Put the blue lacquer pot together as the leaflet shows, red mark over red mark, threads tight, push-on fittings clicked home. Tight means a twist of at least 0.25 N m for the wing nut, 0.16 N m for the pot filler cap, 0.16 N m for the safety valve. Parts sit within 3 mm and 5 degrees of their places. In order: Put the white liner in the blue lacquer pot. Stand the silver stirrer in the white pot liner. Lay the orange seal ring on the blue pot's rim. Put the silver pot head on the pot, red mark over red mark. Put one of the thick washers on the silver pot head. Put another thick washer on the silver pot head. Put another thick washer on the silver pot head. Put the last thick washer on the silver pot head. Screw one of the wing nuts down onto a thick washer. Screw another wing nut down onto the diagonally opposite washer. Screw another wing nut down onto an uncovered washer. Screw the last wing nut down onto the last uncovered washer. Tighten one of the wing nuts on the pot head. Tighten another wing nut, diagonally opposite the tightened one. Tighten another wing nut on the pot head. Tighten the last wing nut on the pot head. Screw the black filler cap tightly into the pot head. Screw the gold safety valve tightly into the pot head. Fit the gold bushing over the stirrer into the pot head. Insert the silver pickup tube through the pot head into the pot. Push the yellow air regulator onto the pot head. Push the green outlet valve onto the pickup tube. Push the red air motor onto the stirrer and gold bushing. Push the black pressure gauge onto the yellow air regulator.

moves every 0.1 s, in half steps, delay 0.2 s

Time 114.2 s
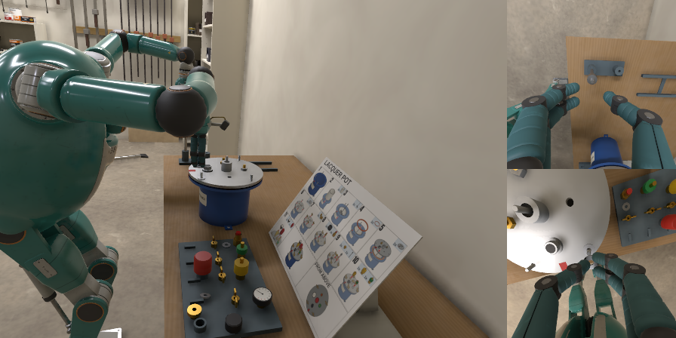C521 R466585478500600500502500400002t500489645i512509647m488510647e472533407 L433579608500600500597500524034t500526645i512475647m488475646e360512620

R475498595
R480510577
R486516555
R493512527
R497506508
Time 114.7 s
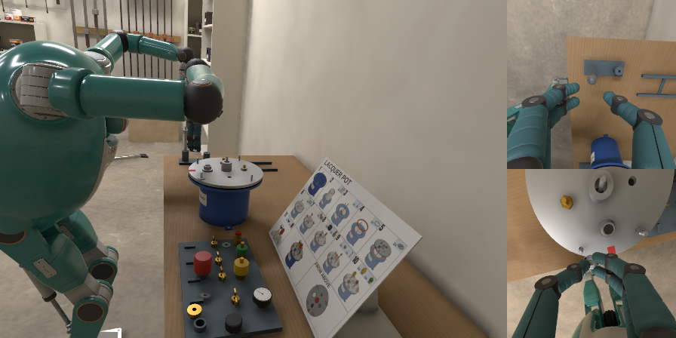C521 R460584502500600500502500400002t500489645i512509647m488510647e475534431 L433579608500600500597500524034t500526645i512475647m488475646e360512620

hold
hold
R504506500
R508512498
R512520497
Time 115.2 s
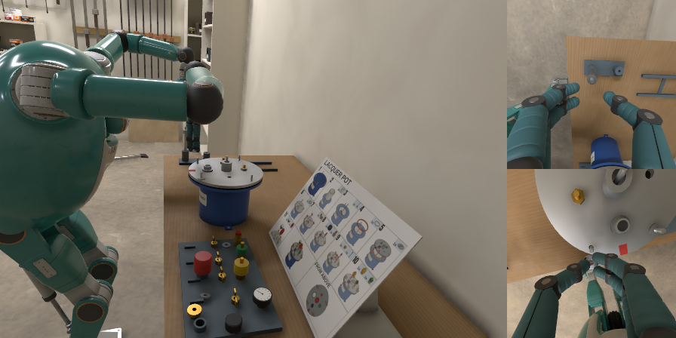C521 R459585504500600500502500400002t500489645i512509647m488510647e475535431 L433578608500600500597500524034t500526645i512475647m488475646e360512620

R512522497
R508520498
R504514500
R500512500
R500510500
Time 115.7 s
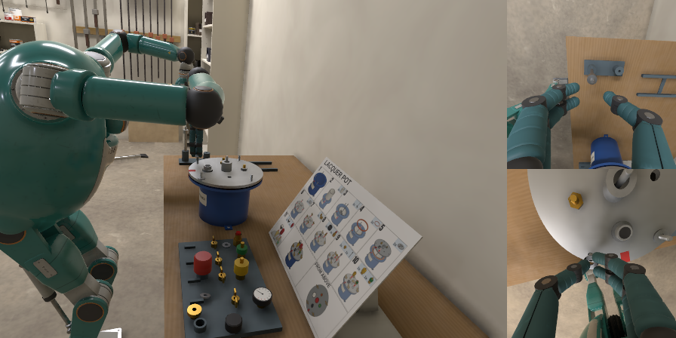C521 R462590504500600500502500400002t500489645i512509647m488510647e475537430 L433578608500600500597500524034t500526645i512475647m488475646e360512620

hold
hold
hold
R500508500
R500516500
R500520500
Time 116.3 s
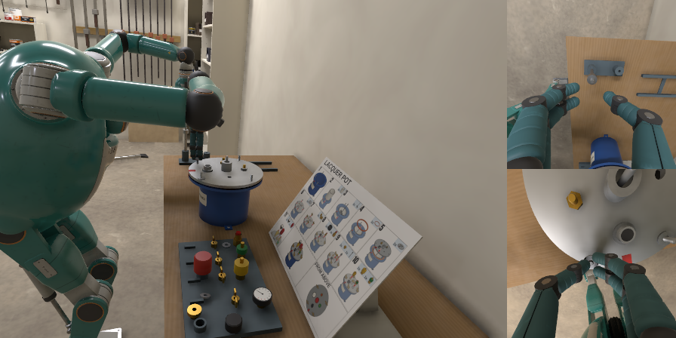C521 R462592504500600500502500400002t500489645i512509647m488510647e475539430 L433578608500600500597500524034t500526645i512475647m488475646e360512620

R499520498
R499516498t500504498i500496498m500497498
Rt500498499i500503499m500503499
Rt500493500i500507500m500507500
Rt500492501i500508500m500507501
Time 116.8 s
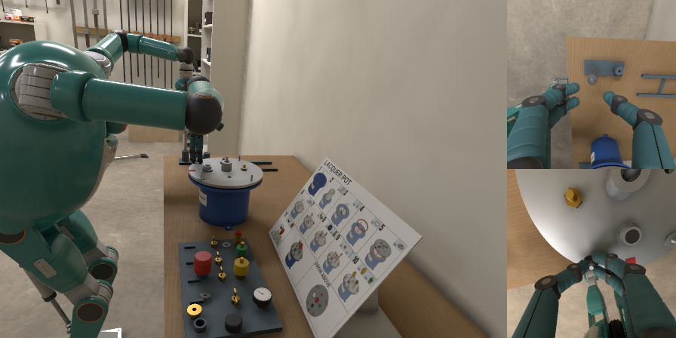C521 R462596504500600500502500400003t500489645i512509647m488510646e475540430 L433579608500600500597500524034t500526645i512475647m488475646e360512620

Rt500493501
Ri500503500
Rt500499500m500501500
Rt500501500
hold
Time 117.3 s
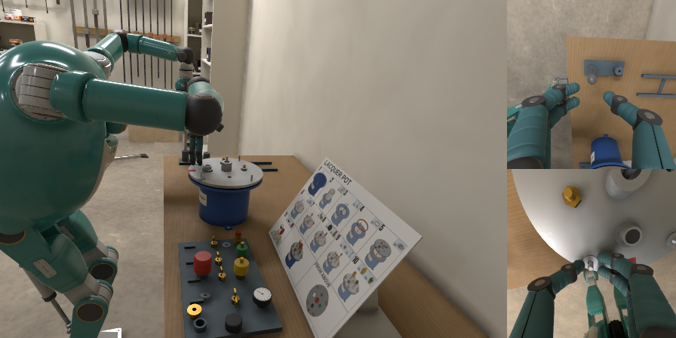C521 R462596504500600500502500400018t500481646i512517647m488517647e475541430 L433578608500600500597500524034t500526645i512475647m488475646e360512620

hold
R505480491
R512458477
R523446454500498500500
R532448435500496500500
R539456423500496500500
R543468417500496500500e487472414
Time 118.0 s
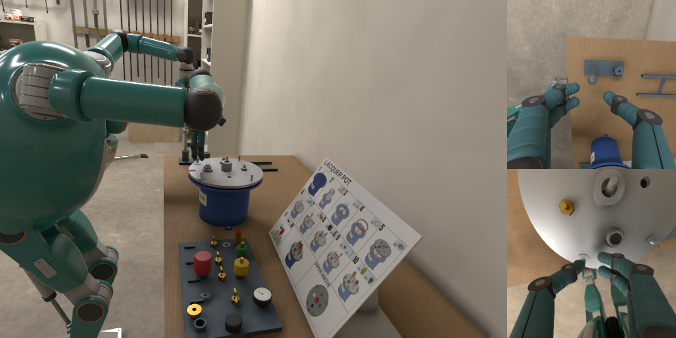C521 R466587497500600500503500400018t500482646i512517647m488517647e474535420 L433578608500600500597500524034t500526645i512475647m488475646e360512620

R544480414498494501500
R543490412498494501500
R545502411500494500500
R545516411500494500500
R543532417497494499500
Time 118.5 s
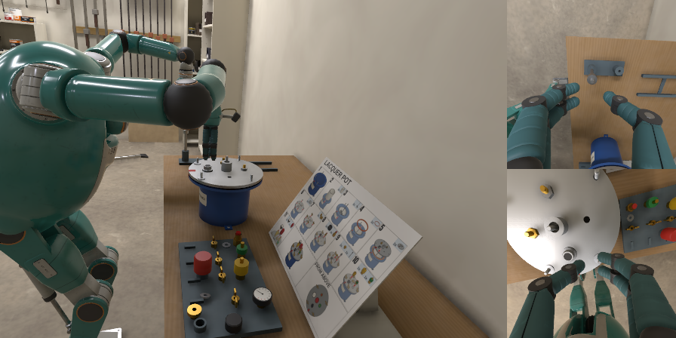C521 R477581474500600500507500400018t500482646i512517647m488517647e469531397 L433578608500600500597500524034t500526645i512475647m488475646e360513620

R541544422497494499500
R536558431500494500500
R530572440500496500500
R524584452500496500500
R520590462
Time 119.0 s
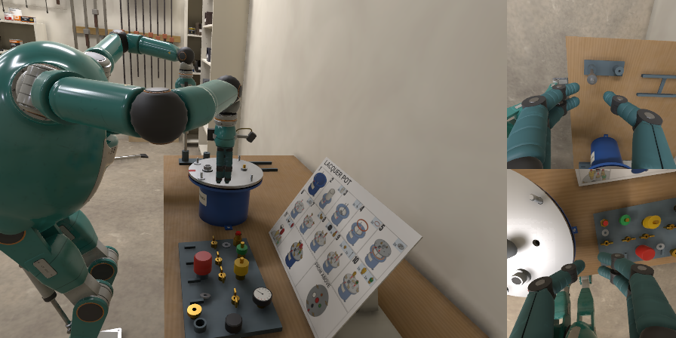C521 R488593452500600500513500401018t500482646i512517647m488517647e461535382 L433578608500600500597500524034t500526645i512475647m488475646e360513620

R515594475499498498500
R510594484e497534499
R505580491
R502558495
R501532497
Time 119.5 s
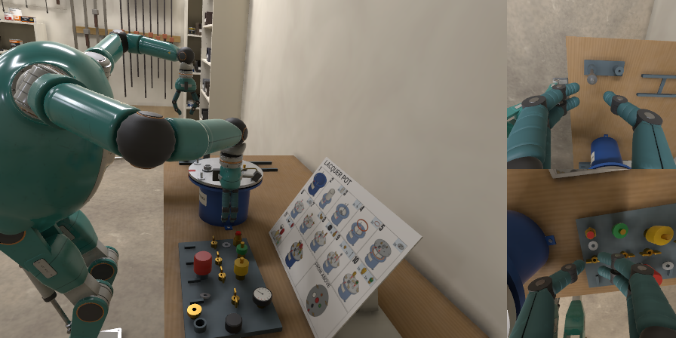C521 R492617444500600500515500401018t500482646i512517647m488517647e459544380 L433579608500600500597500524034t500526645i512475647m488475646e360513620

R500510500
hold
hold
R500516500
R500532500
